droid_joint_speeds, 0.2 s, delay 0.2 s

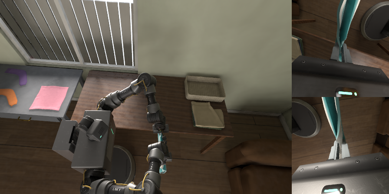R joints 128 12 -114 111 -64 22 97, 490 -94 284, 14 0 -99, 99 1 14, 9. L joints 129 13 -115 112 -63 22 -82, 489 99 284, 15 0 -99, -99 0 -15, 9. Torso joints 686. Base. Camera 330 -338 1408, 3 57 -82, 100 -1 4

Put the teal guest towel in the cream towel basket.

[0.01, 0.00, 0.01, 0.03, 0.00, 0.00, 0.02, 0.95, 0.01, 0.01, 0.01, 0.03, 0.00, 0.00, 0.02, 0.95, 0.000, 0.302, 0.000, 0.00]
